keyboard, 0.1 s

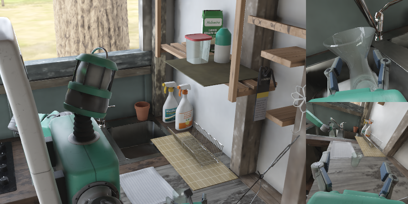R 118 838 1065, -13 18 98, 99 0 14, 116. L -415 991 1823, -15 14 98, 99 0 15, 80. Base. Camera 1030, 0 39 92, 100 0 0

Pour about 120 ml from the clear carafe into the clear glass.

L> x40
